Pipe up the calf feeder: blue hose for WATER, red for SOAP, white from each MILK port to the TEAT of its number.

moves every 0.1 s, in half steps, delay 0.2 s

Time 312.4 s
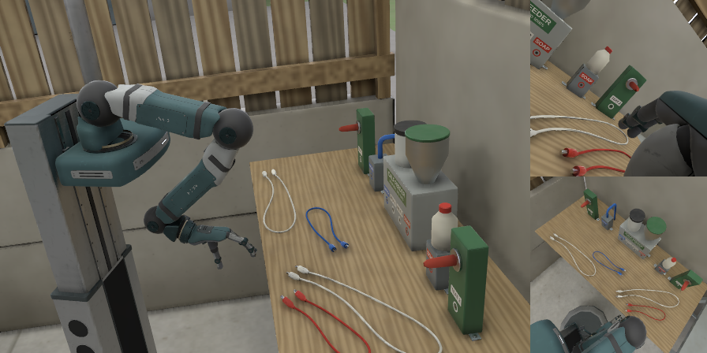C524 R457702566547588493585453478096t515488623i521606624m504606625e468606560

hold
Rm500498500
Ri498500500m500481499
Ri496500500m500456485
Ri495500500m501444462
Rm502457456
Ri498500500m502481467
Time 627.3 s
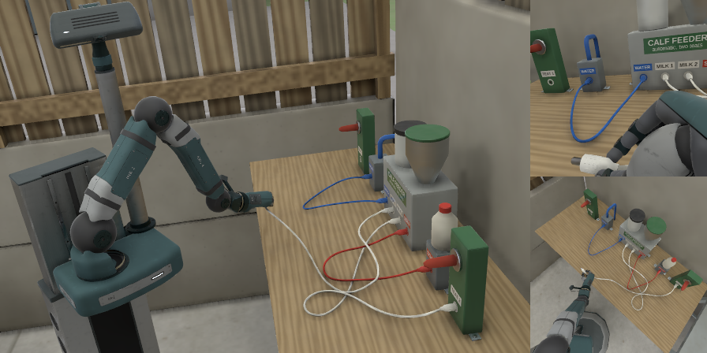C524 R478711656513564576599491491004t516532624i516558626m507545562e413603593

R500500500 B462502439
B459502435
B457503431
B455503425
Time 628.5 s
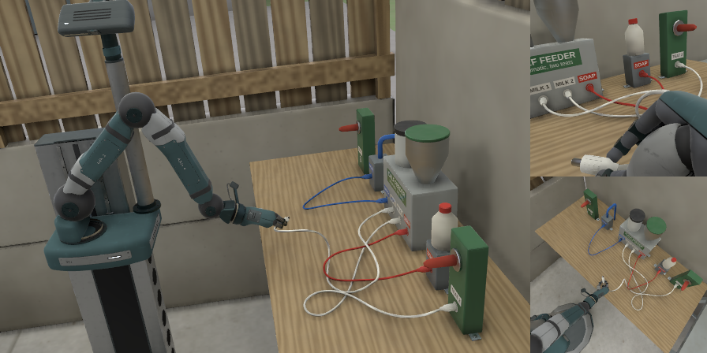C524 R489711618557564551571491430004t515532624i516558625m507545562e399603609

B452504423
B454504427
B456504430
B459503435
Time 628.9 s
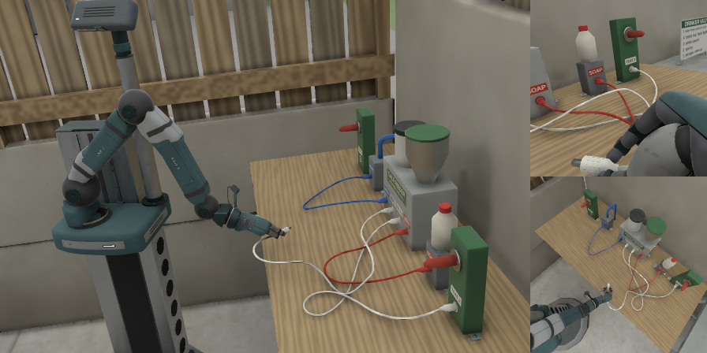C524 R487711606567564538555491417004t515532624i516557625m507545562e397603617

B462503441
B465503445
B469502451
R500498500 B473502459
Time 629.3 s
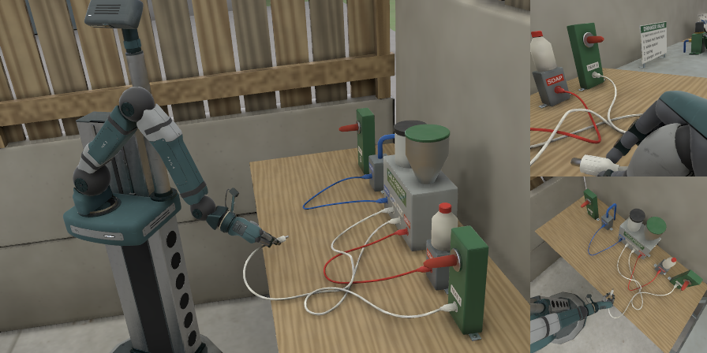C524 R483711595573564524538491408004t515532624i516557625m507545562e397603623

B477502465
R500500500 B482502472
R500500500 B487501480
B491501487
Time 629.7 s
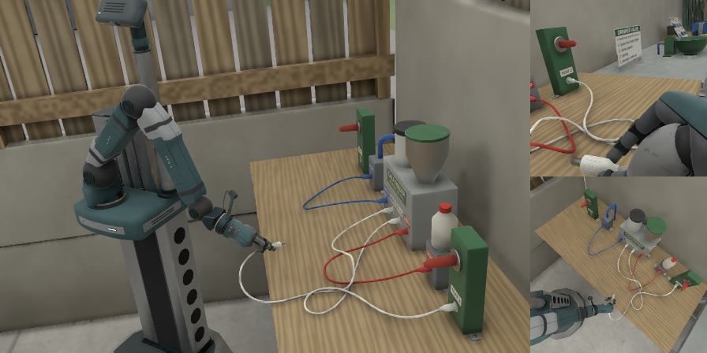C524 R480710590575564516528491404004t515532624i516557625m507545562e397603628

R501500502 B496501493
B497501500
B494501511
B489501524
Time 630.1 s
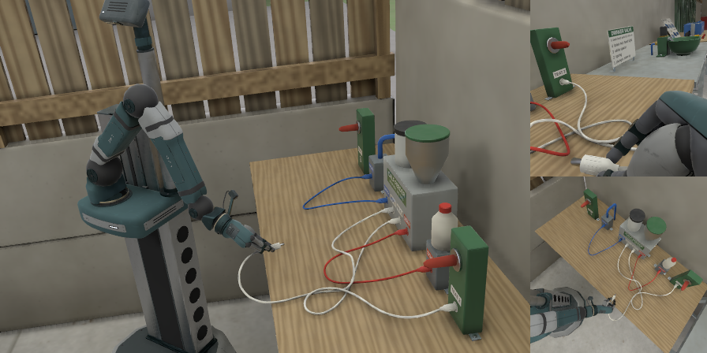C524 R480711590575564515526491404004t515532624i516557625m507545562e398603629

Rt502515495i503485494 B483501539
R501500502t502517495i503484494 B477500552
Rt501513496i502487496 B473499565
R502498504t502514496i502487495 B469498576
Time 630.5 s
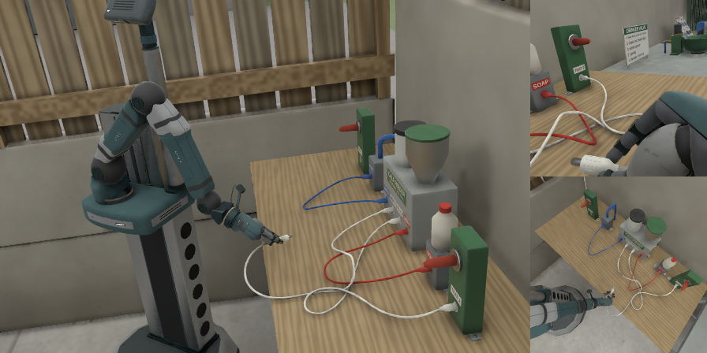C524 R492711610573564523536491407004t515532624i517557625m507545562e405603639

Rt502513496i502487495 B466498582
B464497586
R499500503 B464497588
R498500501500500500500 B463497587
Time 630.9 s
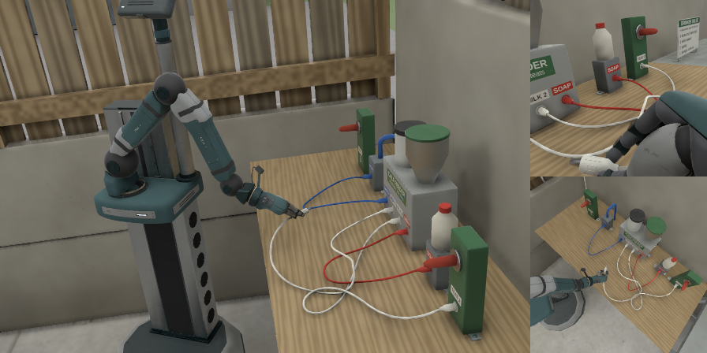C524 R508710648568564536553491416004t515532624i517557625m507545562e418603662

B464497584
B465496580
B468497574
B471497563
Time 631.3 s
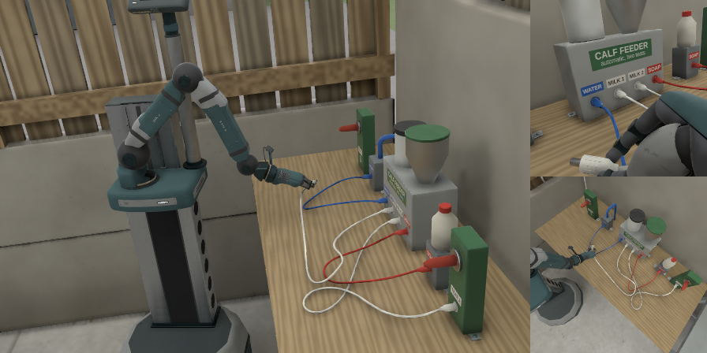C524 R517711698557564551572491431004t515532624i517557625m507545562e426603690

B476497554
B481498543
R501500497 B486498529
R500500496 B492498516
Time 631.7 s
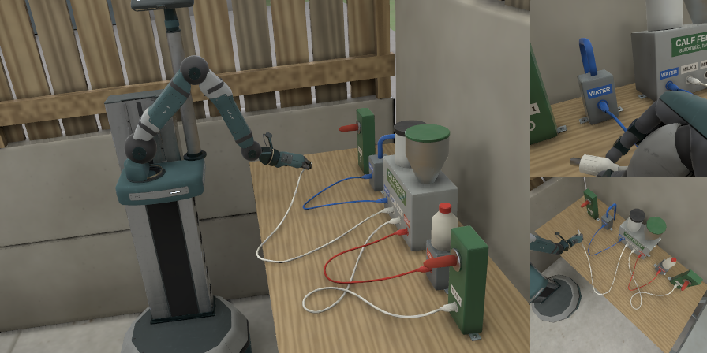C524 R516711736547564560582491444004t515532624i517557625m507545562e428603710

R500498496
hold
R499500498
hold
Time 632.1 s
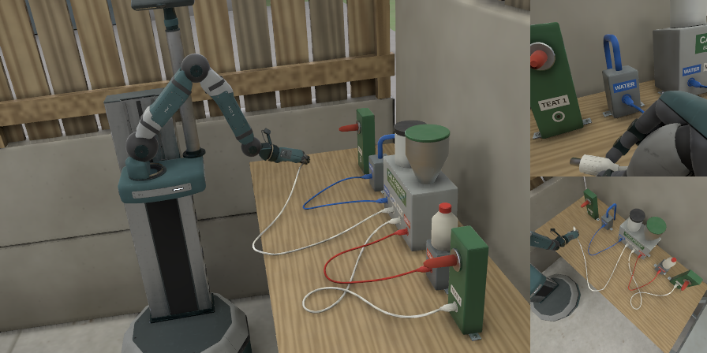C524 R515710739547564561583491445004t515532624i517557625m507545562e428603714

hold
hold
R506502504507504505500 B500500500
R513504509516508510500
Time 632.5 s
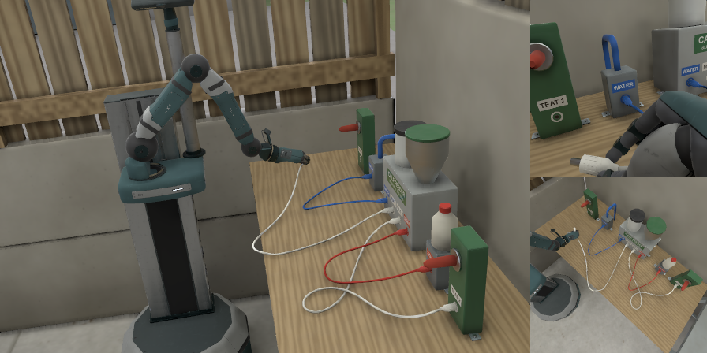C524 R515711739547564561583491445004t515532624i517557625m507545562e428603714

R519506511520512514500
R521504512524514517500
R524506513527516518500
R525506514525516519500
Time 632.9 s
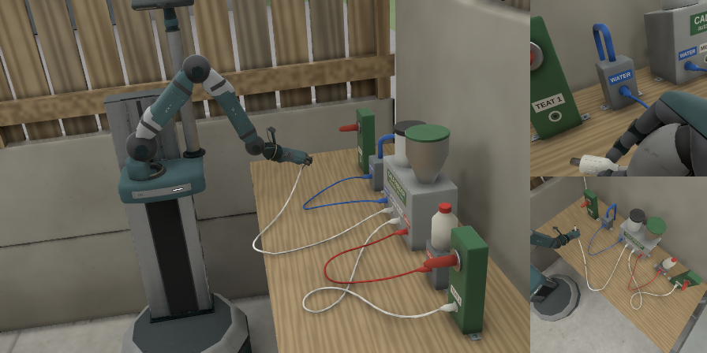C524 R519712741545560566579508439004t515532624i517557625m507545562e429604715

R525506514525518519500
R523506515525518519500
R523506515525518519500
R523506515525520519500
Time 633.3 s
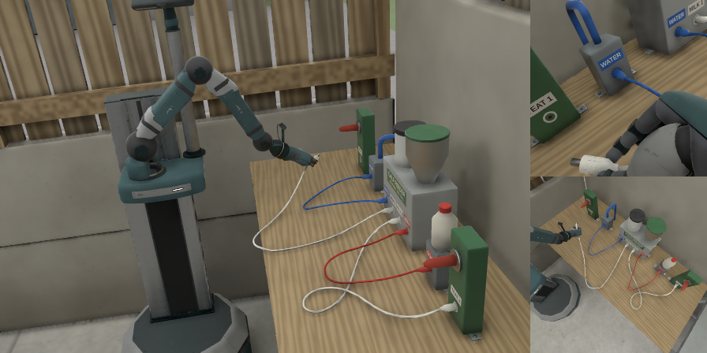C524 R524713745546553571567531433004t515532624i517557625m507545562e430606716

R523508515523520520500
R523506515522520518500
R524506517522522518500
R524506517520522519500
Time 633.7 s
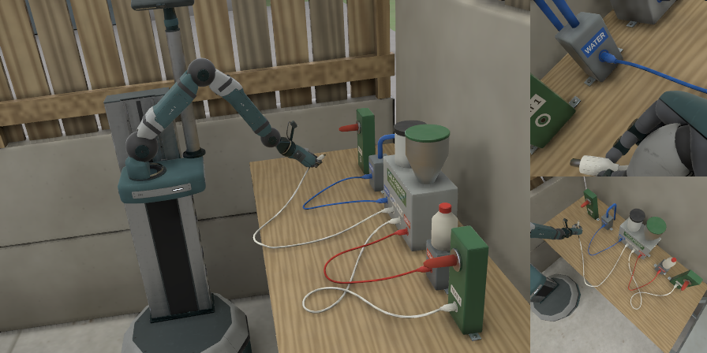C524 R530714749551546573549554431004t515532624i517557625m507545562e432608718

R524506517520522519500t503515496i502486495
R522506518519524520500t502513496i501487495
R522506518519524520500
R523504520519524520500t502513496i502487495
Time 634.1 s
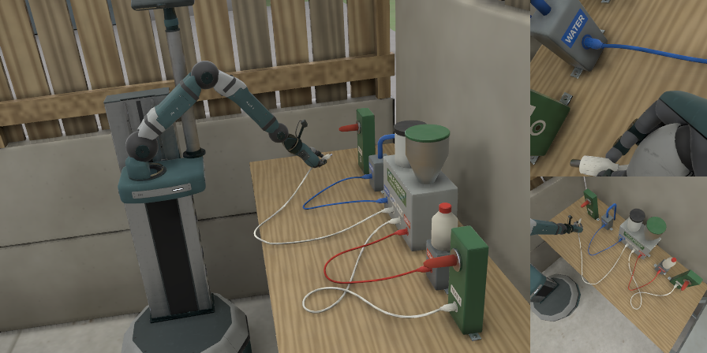C524 R536716753557543570527570434004t515532624i516557625m507545562e435612720

R526508521516526519500
R530510521515524517500
R538516519512522514500
R546520515510518511500
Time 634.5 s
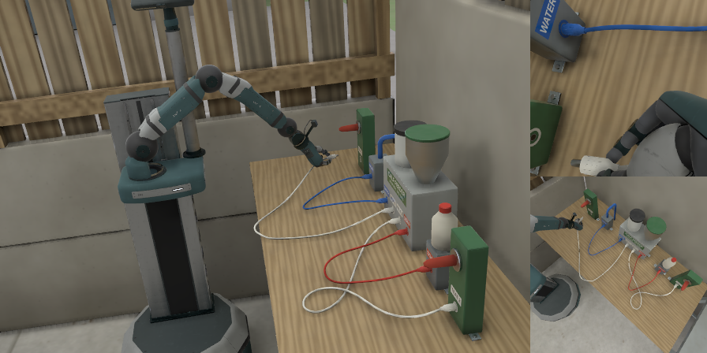C524 R541717757563543565508580440004t515532624i516557625m507545562e438617723

R547524510505510506500t502515496i502486495
R541522506501504502500t502513496i502487495
R525514501
hold
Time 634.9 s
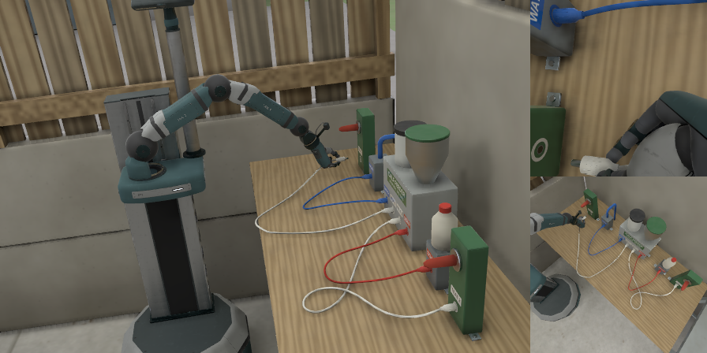C524 R551722760565544561498582443004t515532624i516557625m507545562e444628725

hold
hold
hold
R513504500504506496500t502515496i502486495
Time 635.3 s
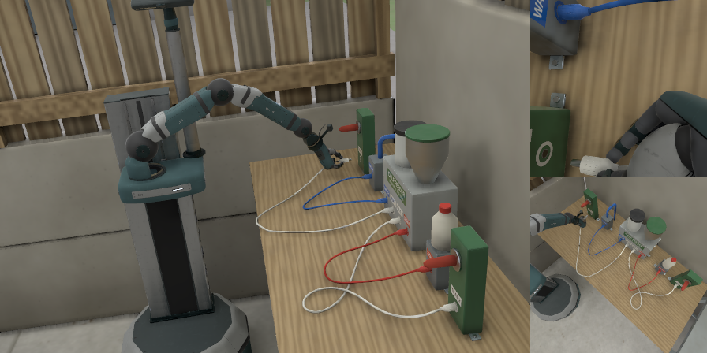C524 R552723760566544561498582443004t515532624i516557625m507545562e444629725

R528506502508510494500t502516495i502485494
R532506502506508495500i503484494
R530502503
R521498501
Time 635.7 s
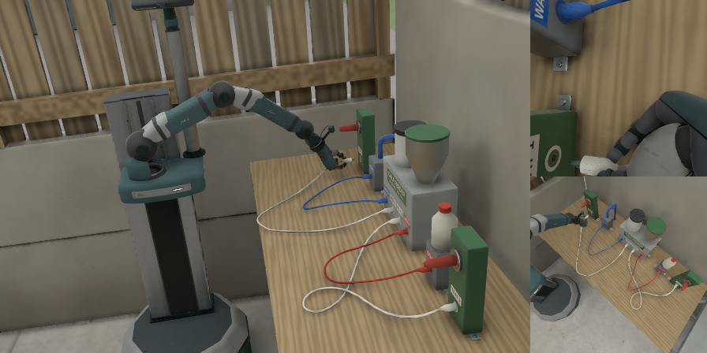C524 R558724760570539560498585447004t515532624i516557625m507545562e446633726

Rt502517495
hold
hold
hold
R502500499501502502500
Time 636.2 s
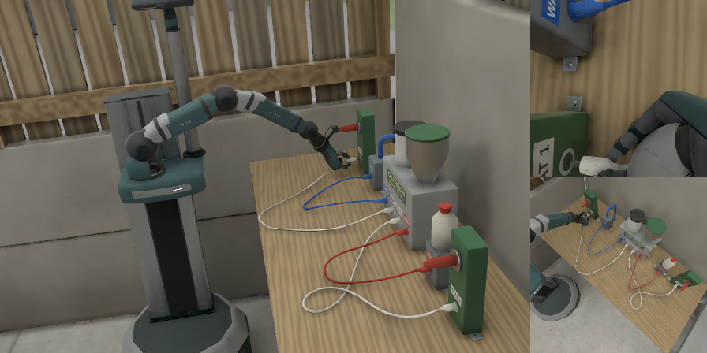C524 R560724760570539560498585447004t515532624i517557626m507545562e447636726

R504500500501504502500
R507500501
R507500501
R507500501
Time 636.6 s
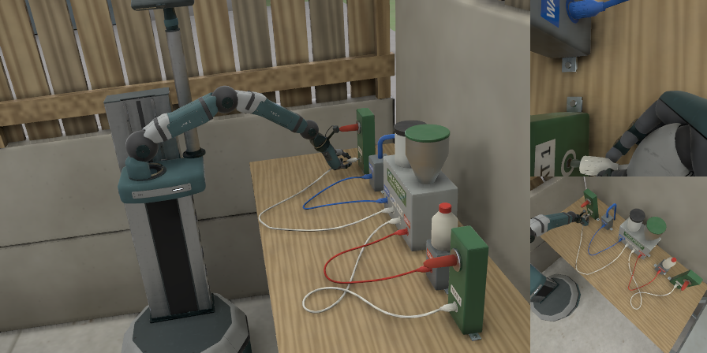C524 R561724760571539559497585448004t515532624i517557626m507545562e448637726

R509498500
hold
Rt502518494i502481493
Rt503522492i503478491m500500501
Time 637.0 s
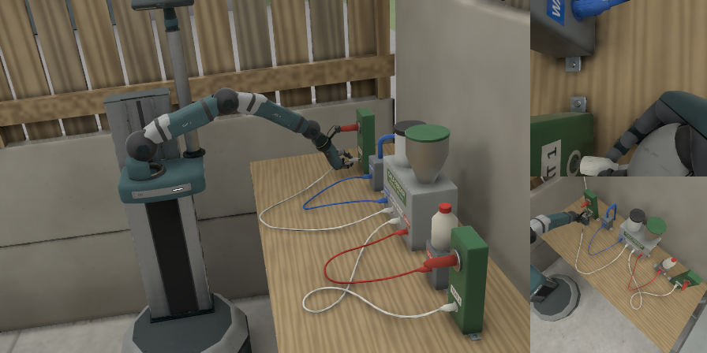C524 R562724760571539559497585447004t514533624i517558626m507545562e448638726

Rt503520493i504479492
Rt504523491i505476489
R504498503t504527490i503472487
R506496504t504530487i503469484
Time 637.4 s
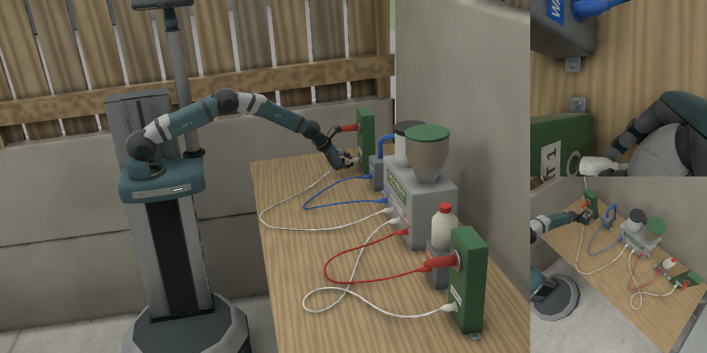C524 R562724760571539559496585447003t514533624i519557626m507545563e448638726

R507496501t506533485i507467482
R510496502t506534484i507466481
R511494504
R511494504
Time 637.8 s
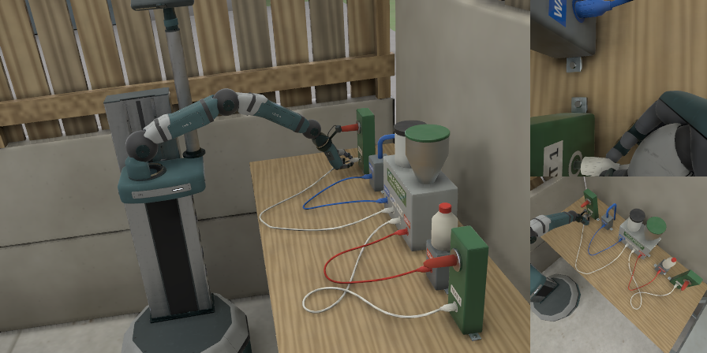C524 R563724760571540559496585447002t513534624i516557626m507545563e449639726

R508496503
hold
hold
R508494503t507537481i508461477
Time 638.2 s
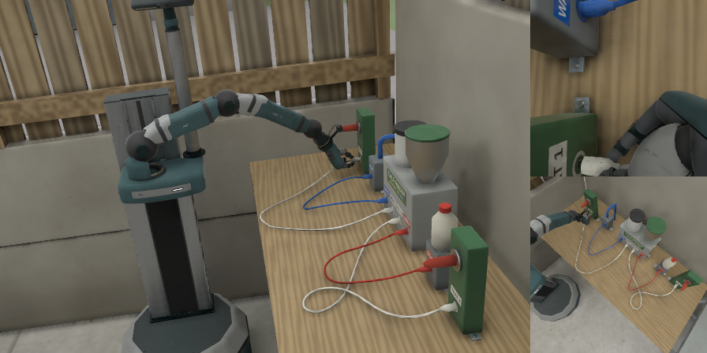C524 R563723760571540559496585447002t513534624i516557626m507545563e449640726

R509492505t507540478i509459474
R512492505t508541478i510458473
R516490505
R519488506501500497500t508540478
R521488507
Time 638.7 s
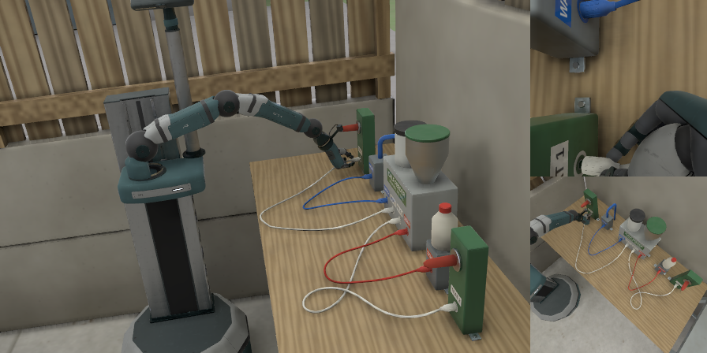C524 R564723761570540559496585447001t513535624i516558626m507545563e449641726

R523490506
R526488507
hold
hold
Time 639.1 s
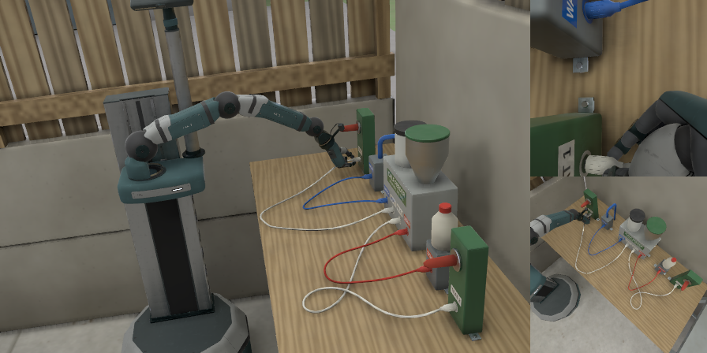C524 R565722761570540558495585447000t511537623i515561626m507545563e450643726

hold
R511494504
R505498502
R501502502
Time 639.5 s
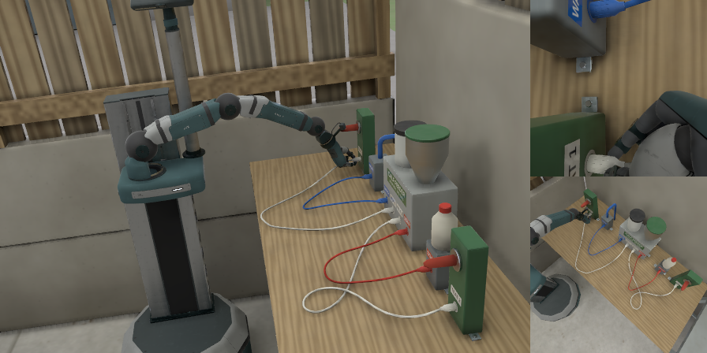C524 R566722761570540559495585447000t510538622i515562627m507545563e450643726

R496504502
R494504501
R494506501
hold
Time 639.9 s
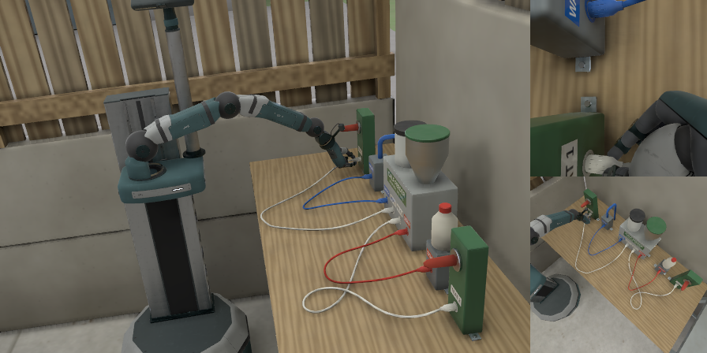C524 R565723761571539559497585448000t512537623i515561626m507545563e449641726

hold
hold
R500500500500500500500
Rt508538478i510455472
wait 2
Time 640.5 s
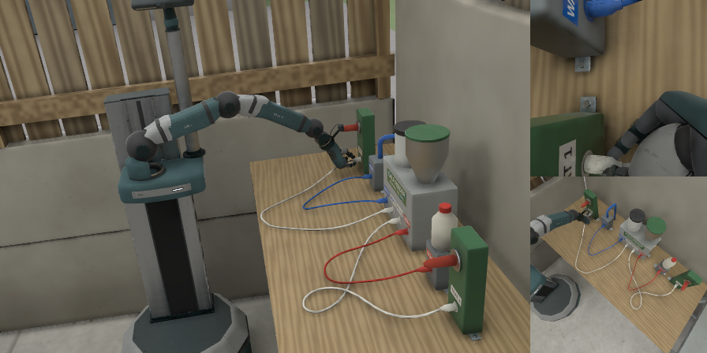C524 R565723761571539559497585448002t512536623i516561627m507545563e449642726

Rt504525489i505470487
Rt501504499i501495499
Rt500498500i499502500
Rt500497500i499504500
Rt501493500i499507499m500500502
Rt502491500i499507498m500501504
Rt503492501i500504499m500499506
Rt503497501i500501500m500499504
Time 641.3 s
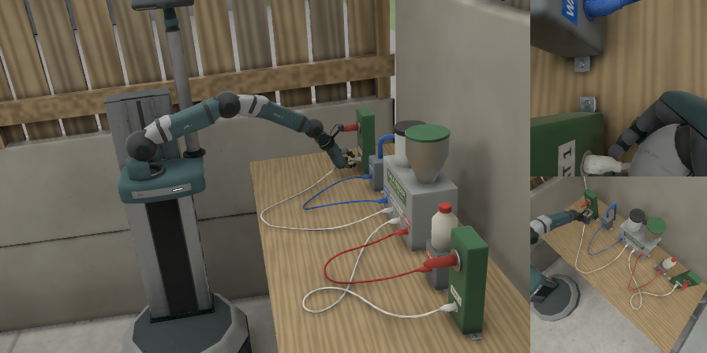C524 R565723761571539559497585448013t513528623i515568625m507545566e449642726

R495498498i500498500m500497505
R484496490i500498500m500499505
R472492485500502500500m500500505
R465486479m500500502
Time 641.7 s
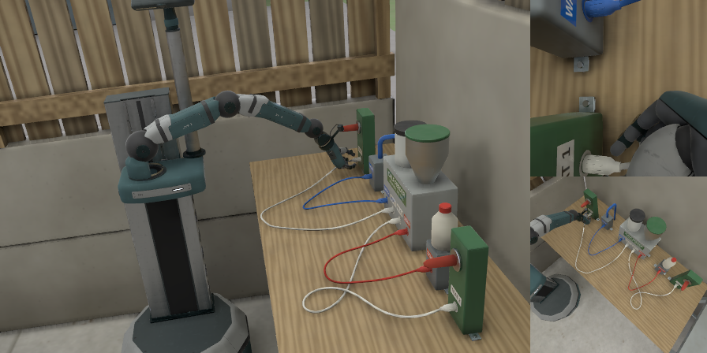C524 R563723760571539559497585448013t515527624i515567625m507543572e449639725

R461482475m499501502
R458482474501502502500
R464484477501502502500
R480492487
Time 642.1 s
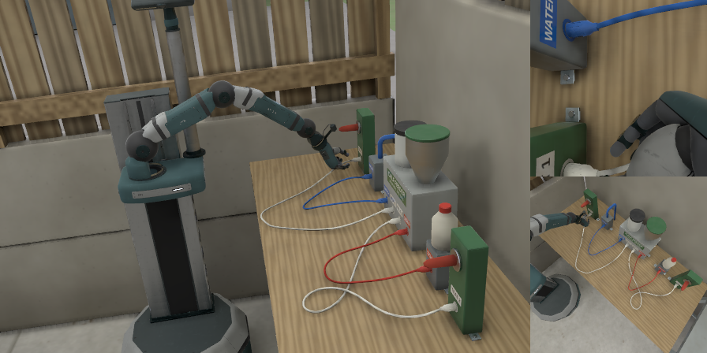C524 R556719755572539558496585448014t515527624i515567626m506543574e445628723

hold
R500500500500500500500
hold
hold
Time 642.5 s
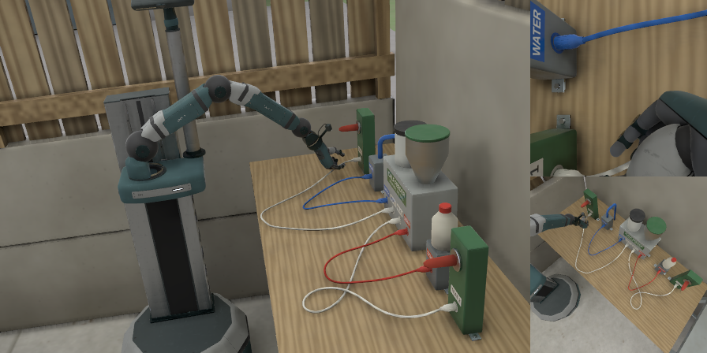C524 R553719753572539557495585448014t515527624i515567626m506544574e443625722

R489468501t500495500i500505500
R477438498499498498500t500494500i500506500
R461430493493488495500t500491500i500509500
R452440488488480488500t500495500i500504500
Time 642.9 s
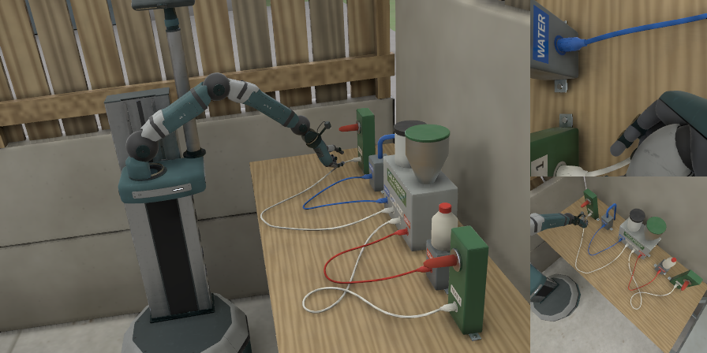C524 R551712753572538558496585448019t515523624i515571626m506544575e440620722

R453460485484476486500t500491500i499509500
R457478485480474483500t500496500i499504500
R460488486480472483500t500489500i499510500
R461490488480474483500t500496500i500503500
